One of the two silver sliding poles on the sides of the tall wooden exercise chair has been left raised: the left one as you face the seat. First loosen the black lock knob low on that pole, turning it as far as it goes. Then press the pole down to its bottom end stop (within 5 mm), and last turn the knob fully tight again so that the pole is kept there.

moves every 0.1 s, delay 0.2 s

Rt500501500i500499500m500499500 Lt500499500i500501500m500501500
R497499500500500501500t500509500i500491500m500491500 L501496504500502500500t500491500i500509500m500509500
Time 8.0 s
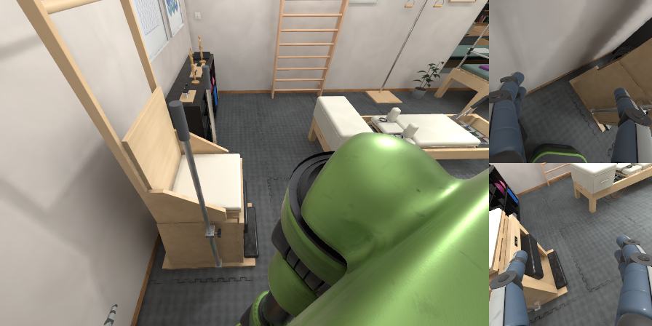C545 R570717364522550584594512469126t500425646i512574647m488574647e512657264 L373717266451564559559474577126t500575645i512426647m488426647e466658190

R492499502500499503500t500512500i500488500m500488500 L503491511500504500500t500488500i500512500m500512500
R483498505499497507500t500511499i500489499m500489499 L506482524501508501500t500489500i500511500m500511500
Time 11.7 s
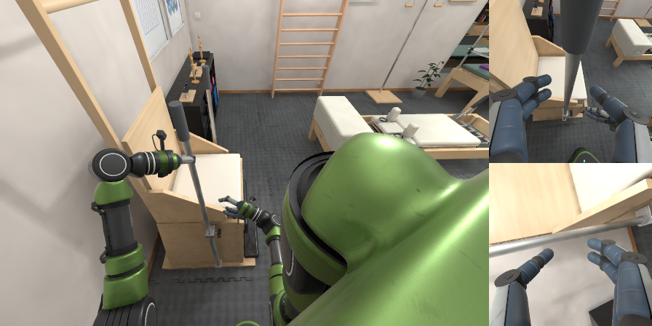C545 R476693373416535542531594484050t500466645i512533647m488533647e527659266 L445612368509559580599500489056t500537645i512464647m488464647e437632259

hold
hold
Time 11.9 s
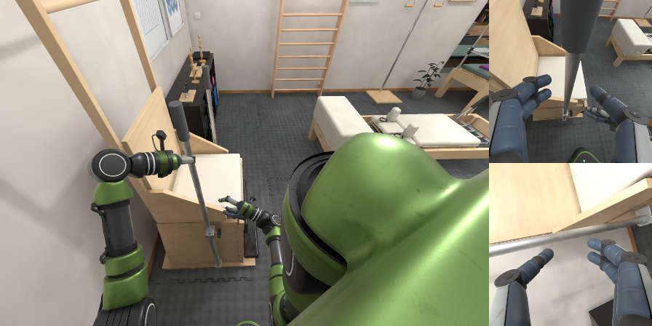C545 R476693373416535542531594484050t500466645i512533647m488533647e527659266 L445612368509559580599500489056t500537645i512464647m488464647e437633259

hold
R500501499 L500501498
R500505498e500506501 L500504498e500505501
R500510498e500511501 L500509498e500510501
R500515498e500517500 L500514498e500516501
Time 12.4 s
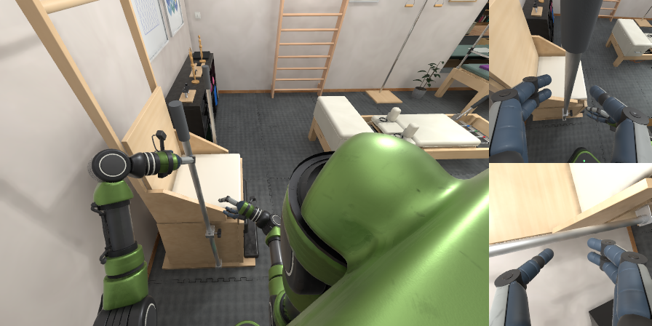C545 R476693373416535542531594484050t500466645i512533647m488533647e527659266 L445612368509559580599500489056t500537645i512464647m488464647e437633259

R500519499e500521501 L500519498e500520501
R500523499e500525501 L500524498e500524500
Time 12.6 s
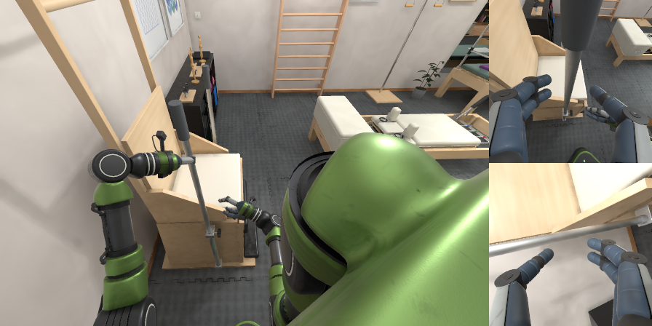C545 R476693373416535542531594485050t500466645i512533647m488533647e527659266 L445612368509559580599500489056t500537645i512464647m488464647e437633259

R500528499e500527502 L500528498e500528499
R500532499e500528503 L500532498e500530498
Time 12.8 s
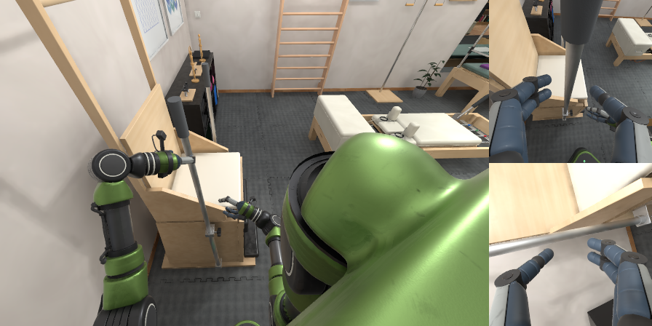C545 R476693373416535542531594484050t500466645i512533647m488533647e527659266 L445612368509559580599500489056t500537645i512464647m488464647e437633259

R500532498e500528503 L500532498e500530498
R500529498e500528502 L500530498e500529499
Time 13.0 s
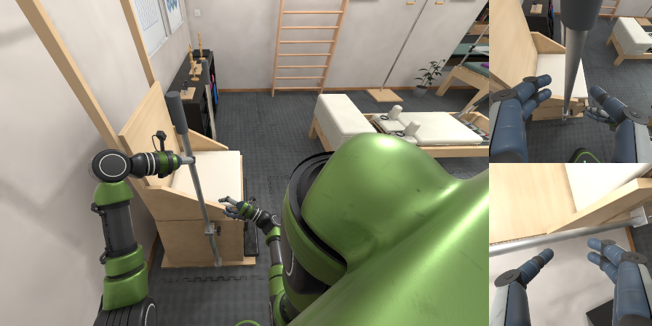C545 R476694373416535542531594484050t500466645i512533647m488533647e527659266 L445612368509559580599500489056t500537645i512464647m488464647e437633259

R500527498e500528501 L500527498e500528500
R500527499e500528501 L500526498e500527501
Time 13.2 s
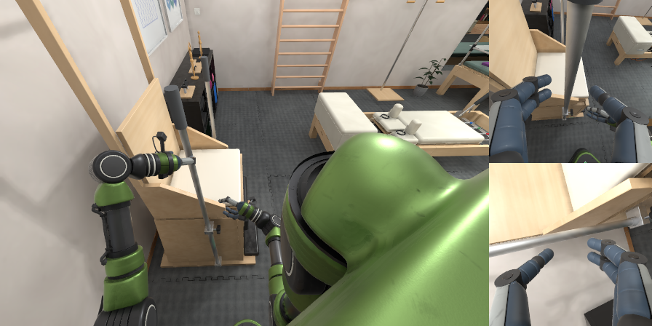C545 R476695373416535542531594484050t500466645i512533647m488533647e527659267 L445613368509559580599500489056t500537645i512464647m488464647e438633258

R500527499e500528501 L501527498e500527501
R500528499e500528501 L501528498e500528500
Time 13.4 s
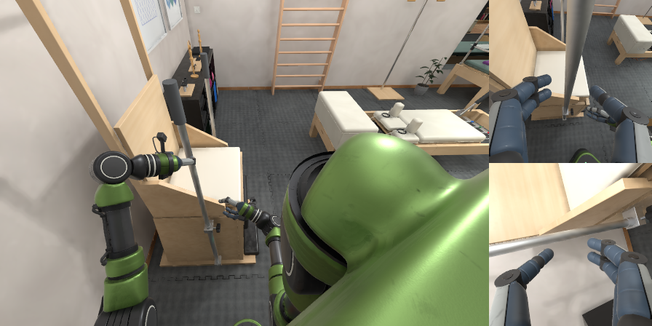C545 R476695373416535542531594485050t500466645i512533647m488533647e527659267 L445613368509559580599500489056t500537645i512464647m488464647e438633258

R501527499e500528501 L500527499e500528500
R501527498e500528501 L500527499e500528500
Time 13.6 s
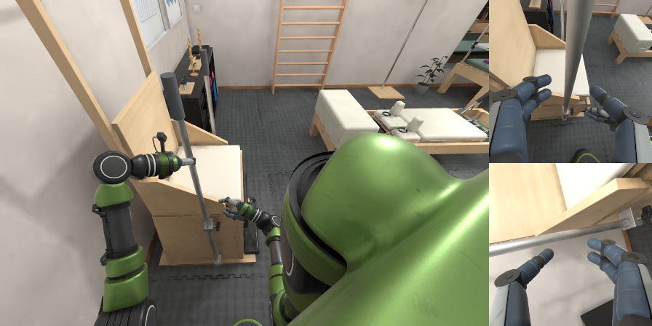C545 R476695373416535542531594484050t500466645i512533647m488533647e527659267 L445613368509559580599500489056t500537645i512464647m488464647e438633258

R500526498e500528501 L500526498e500527501
R500526498e500528500 L500526498e500527500
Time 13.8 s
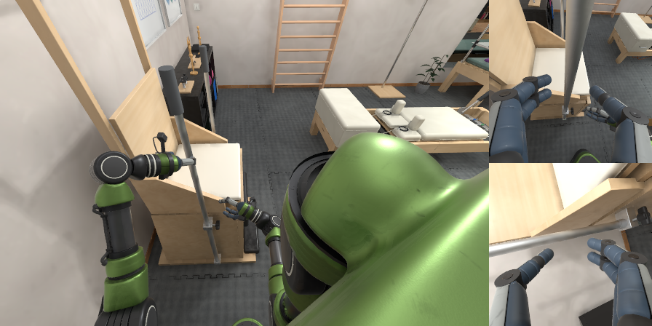C545 R476695373416535542531594484050t500466645i512533647m488533647e527659267 L445613368509559580599500489056t500537645i512464647m488464647e438633258

R500527499e500528501 L500528498e500528500
R500527499e500528501 L500527498e500528500
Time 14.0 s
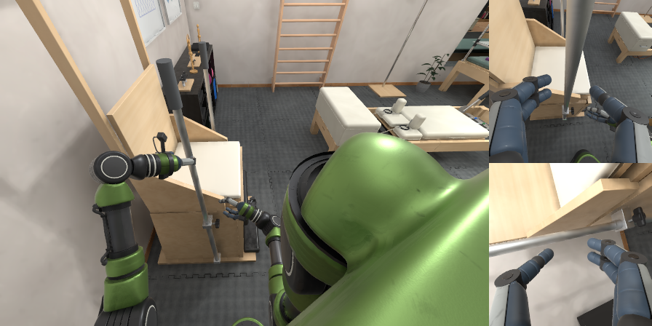C545 R476695373416535542531594484050t500466645i512533647m488533647e527659267 L445613368509559580599500489056t500537645i512464647m488464647e438633258

R500527499e500528501 L500527498e500528500
R500526499e500528501 L500526498e500527501
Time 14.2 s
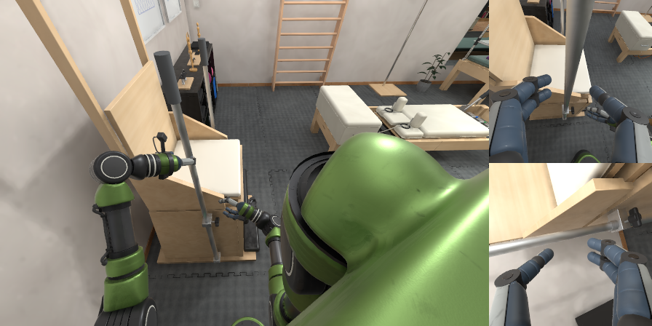C545 R476695373416535542531594484050t500466645i512533647m488533647e527659267 L445613368509559580599500489056t500537645i512464647m488464647e438633258

R500527499e500528501 L500527498e500528500
R500527499e500528501 L500527498e500528500
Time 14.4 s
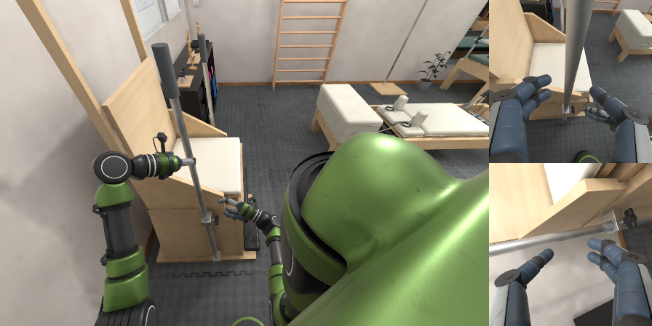C545 R476695373416535542531594484050t500466645i512533647m488533647e527659267 L445613368509559580599500489056t500537645i512464647m488464647e438633258

R500526499e500528500 L500526499e500527501
R500527499e500528501 L500527499e500528500
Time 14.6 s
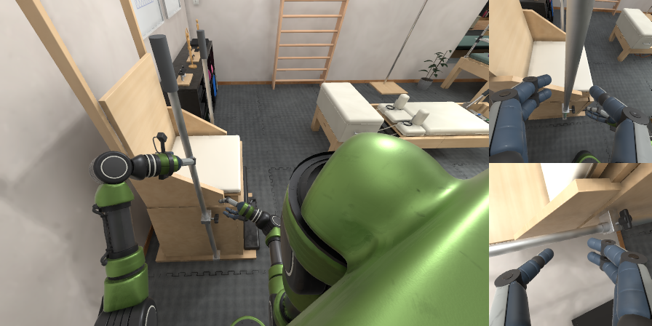C545 R476695373416535542531594484050t500466645i512533647m488533647e527659267 L445613368509559580599500489056t500537645i512464647m488464647e438633258

R500526498e500528500 L500526499e500527501
R500527498e500528501 L500527498e500528500
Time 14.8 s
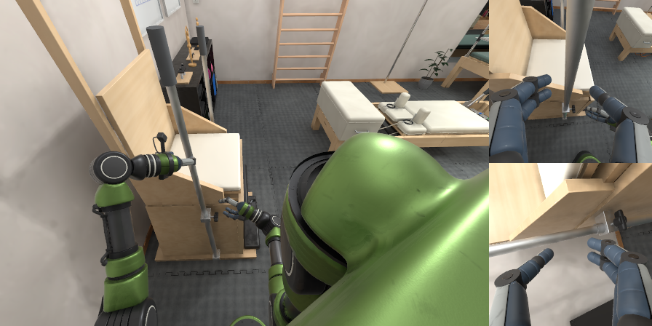C545 R476695373416535542531594484050t500466645i512533647m488533647e527659267 L445613368509559580599500489056t500537645i512464647m488464647e438633258

R500527498e500528501 L500527498e500528500
R500528499e500528501 L500528498e500528500
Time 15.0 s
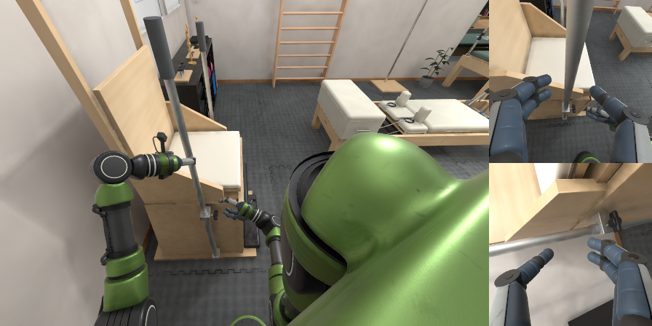C545 R476695373416535542531594484050t500466645i512533647m488533647e527659267 L445613368509559580599500489056t500537645i512464647m488464647e438633258

R500527499e500528501 L500527498e500528500
R500526499e500528501 L500526498e500527501
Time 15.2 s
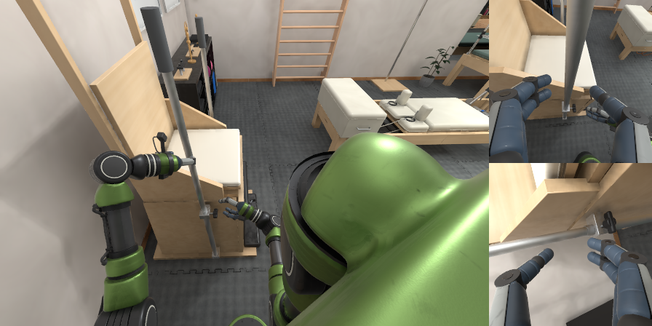C545 R476695373416535542531594485050t500466645i512533647m488533647e527659267 L445613368509559580599500489056t500537645i512464647m488464647e438633258

R500526499e500528501 L500526499e500527500
R500526499e500528501 L500526499e500527500
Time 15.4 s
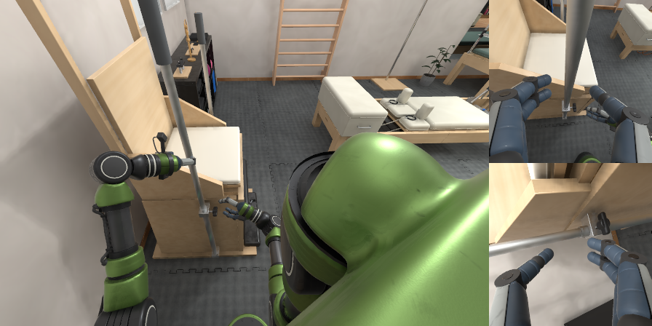C545 R476695373416535542531594485050t500466645i512533647m488533647e527659267 L445613368509559580599500489056t500537645i512464647m488464647e438633258

R500527499e500528501 L500527499e500528500
R500527499e500528501 L500527498e500528500
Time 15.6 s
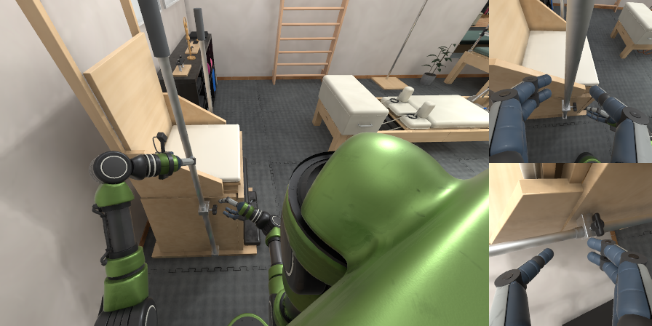C545 R476695373416535542531594484050t500466645i512533647m488533647e527659267 L445613368509559580599500489056t500537645i512464647m488464647e438633258

R500527499e500528500 L500527498e500528500
R500525499e500528500 L500525498e500527501
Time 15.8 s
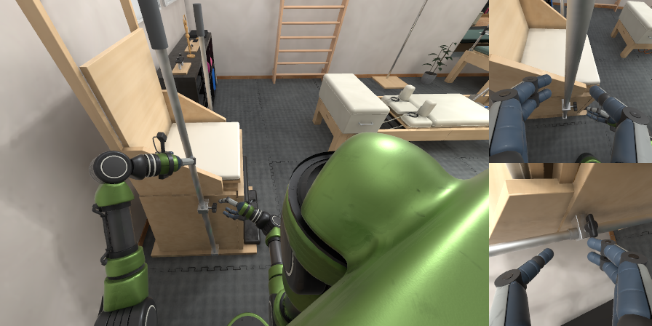C545 R476695373416535542531594484050t500466645i512533647m488533647e527659267 L445613368509559580599500489056t500537645i512464647m488464647e438633258

R500522499e500528499 L500522498e499526502
R500518499e500525498 L500518499e499522503
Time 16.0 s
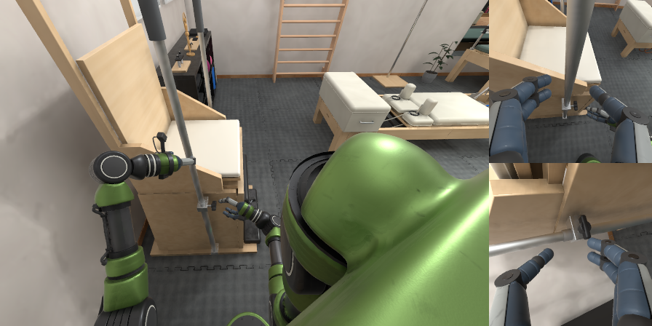C545 R476695373416535542531594484050t500466645i512533647m488533647e527659267 L445613368509559580599500489056t500537645i512464647m488464647e438633258

R500513499e500519499 L500514499e499517502
R500508499e500512500 Le500510501
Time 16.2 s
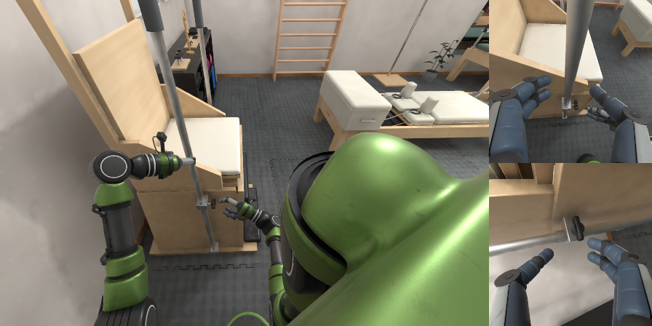C545 R476694373416535542531594484050t500466645i512533647m488533647e527659267 L445613368509559580599500489056t500537645i512464647m488464647e437633259

L500504498
hold
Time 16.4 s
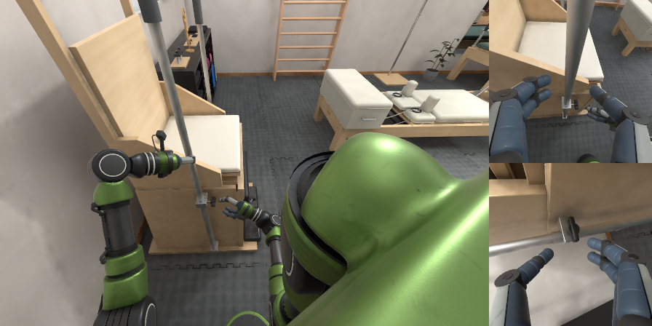C545 R476693373416535542531594485050t500466645i512533647m488533647e527659266 L445612368509559580599500489056t500537645i512464647m488464647e437632259

hold
hold
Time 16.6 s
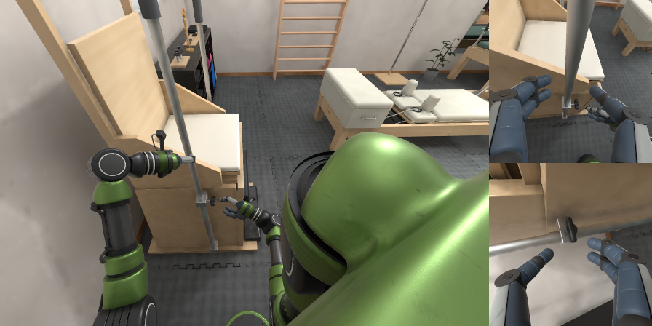C545 R476693373416535542531594484050t500466645i512533647m488533647e527659266 L445611368509559580599500489056t500537645i512464647m488464647e437632259

R496502502t500503500i500496500m500496500 L501503503t500497500i500503500m500503500
R492504507t500505500i500495500m500495500 L502507509t500495500i500505500m500505500
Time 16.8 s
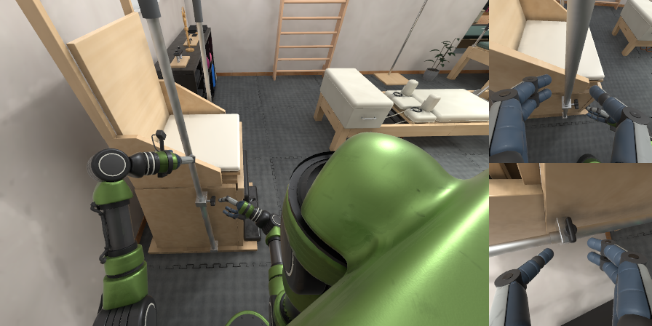C545 R476693373416535542531594484050t500466645i512533647m488533647e527659266 L445611368509559580599500489056t500537645i512464647m488464647e437632259

R484508513t500505500i500495500m500495500 L503513517i500505500m500505500
R478510518t500505500i500496500m500496500 L503518524t500495500i500505500m500505500
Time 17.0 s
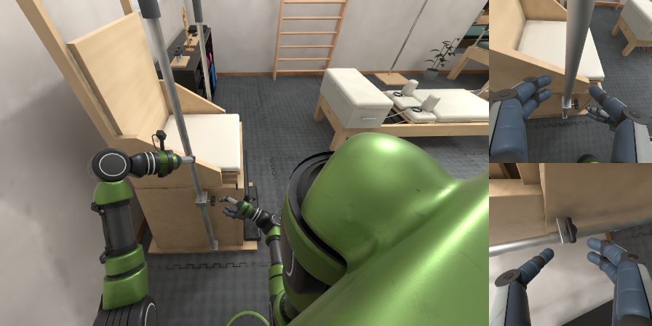C545 R475693374416535542531594485047t500467645i512531647m488531647e527659267 L445612369509559580599500489053t500536645i512465647m488465647e437632259

R472512520t500508498i500494499m500494499 L503522528t500495500i500505500m500505500
R471512519t500502500i500498500m500498500 L503523529t500495500i500505500m500505500
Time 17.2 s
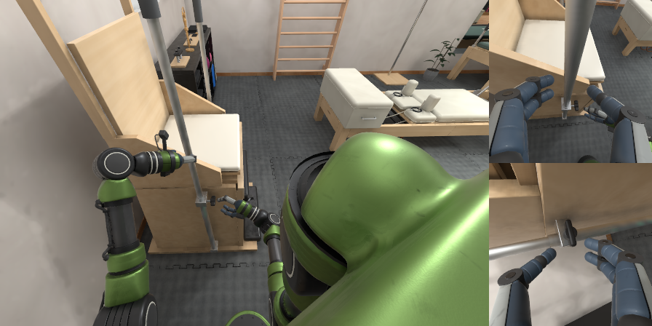C545 R473695376416535542531594485040t500471646i512528647m488528647e528659269 L446614372509559580599500489047t500533645i512469647m488469647e438632260

R474511515 L503519524501500500500t500492498i500507498m500507498
R480508511 L503514518t500498500i500502500m500502500
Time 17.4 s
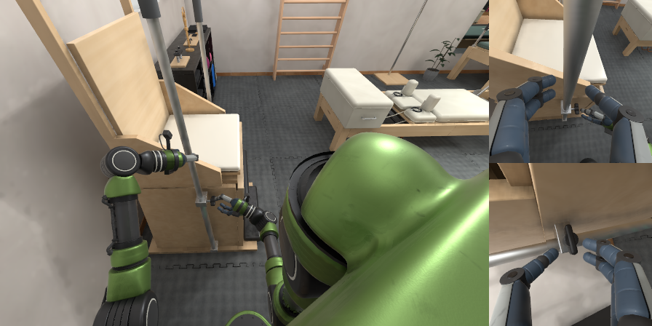C545 R468697379416535542531594485033t500475645i512525646m488525646e528659273 L446618376509559580599500489041t500529645i512471647m488471647e438631261

R487505506 L502508511
Lt500502501
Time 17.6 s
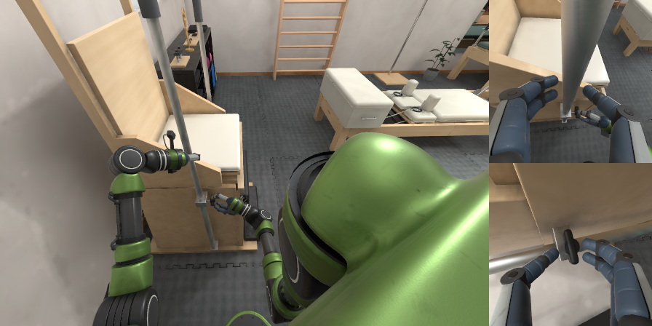C545 R464699382416535542531594485034t500474645i512525647m488525647e527659277 L447621381509559580599500489033t500525645i512475646m488475646e438629262

hold
hold
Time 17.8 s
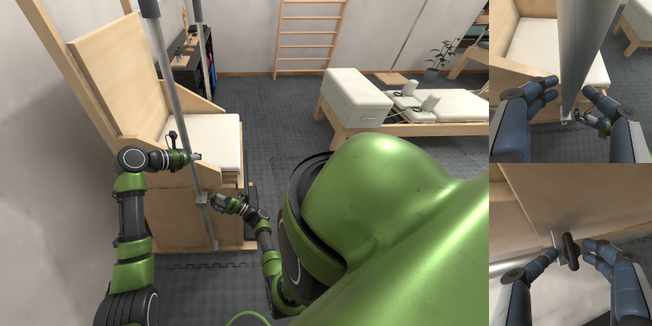C545 R462700383416535542531594484035t500474645i512525647m488525647e527659280 L447622383509559580599500489035t500526645i512474647m488474647e439628263

hold
Rt500504500i500496500m500496500 Lt500496500i500504500m500504500
Rt500508500i500492500m500492500 Lt500495500i500505500m500505500
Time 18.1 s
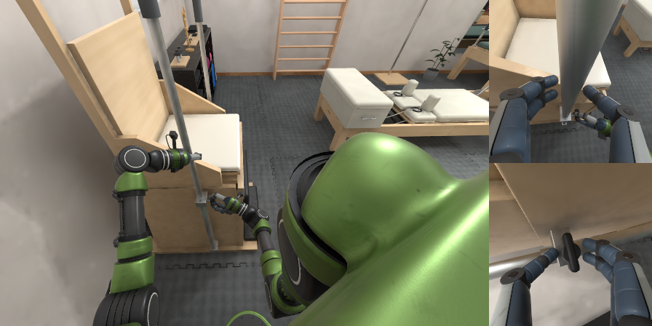C545 R462700383416535542531594484035t500474645i512525647m488525647e527659280 L447623383509559581599500489036t500527645i512474647m488474647e439628264

Rt500508497i500493498m500493498 Lt500495500i500505500m500505500
Rt500518492i500486495m500486495 Lt500495500i500505500m500505500
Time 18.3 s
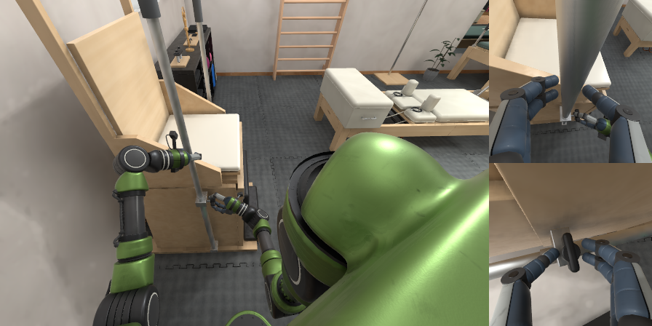C545 R462700383416535542531594484031t500476645i512523647m488523647e527659280 L447623383509559581599500489032t500525645i512476647m488476647e439628264

Rt500528485i500480491m500480491 Lt500495500i500505500m500505500
Rt500529485i500478490m500481492 Lt500501500i500505500m500502500
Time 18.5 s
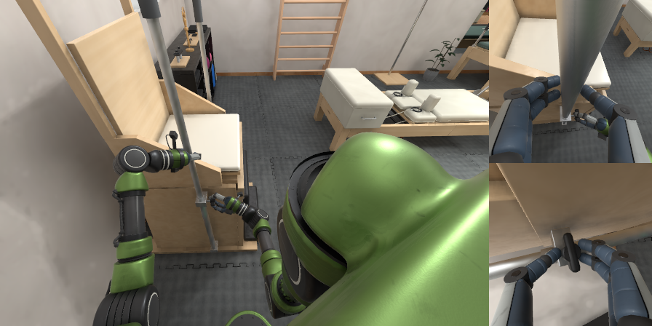C545 R462699383416535542531594485023t500479645i512519646m488518646e527659280 L447623383509559581599500489026t500522645i512479647m488479647e439628264

Rt500528486i500477490m500481492 Lt500501500i500505500m500500499
Lt500498499i500501499m500502499
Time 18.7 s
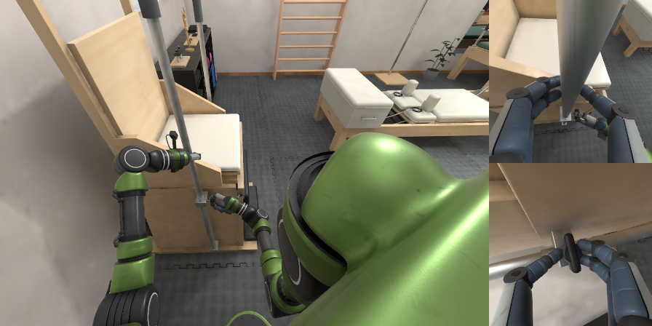C545 R461699384416535542531594485018t500481643i512518645m488515644e527659281 L447623383509559581599500489024t500522646i512482647m488480647e439628264

Lt500484495i500509497m500511497
Lt500473488i500518492m500520493
Lt500467481i500525488m500527488
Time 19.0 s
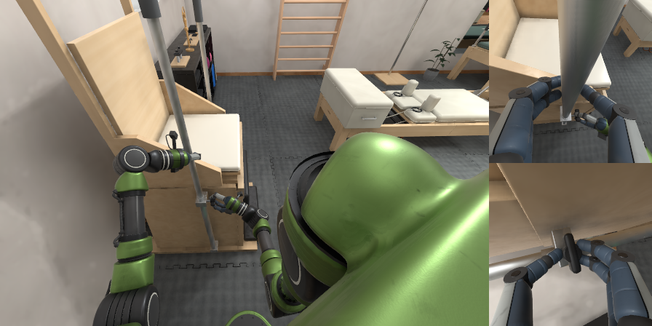C545 R461699384416535542531594485018t500481643i512517645m488515644e527659281 L447623383509559581599500489023t500521646i512483647m488480647e439628264

Lt500468482
Lt500469483
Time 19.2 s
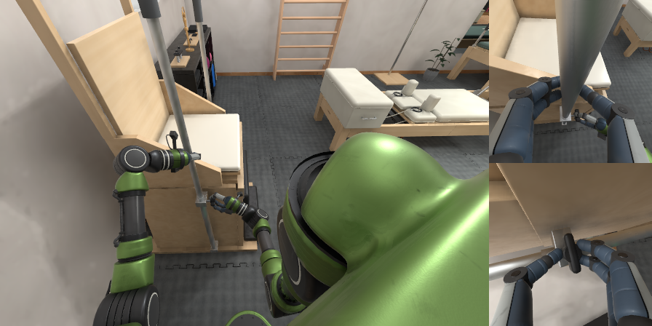C545 R461699383416534542531594485018t500481643i512517645m488514644e527659280 L447623383509559581599500489019t500519645i512484646m488481646e439628264

hold
hold
R501500499504499499500
